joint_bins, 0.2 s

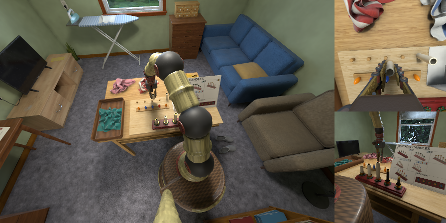R joints 2 30 30 74 0 45 17, 690 -25 110, 1 0 -100, -34 -94 0, 23. Torso joints 249. Camera 42 161 925, 46 -24 -86, -45 -89 0

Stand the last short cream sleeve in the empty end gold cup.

136 109 135 148 128 120 120 25 128
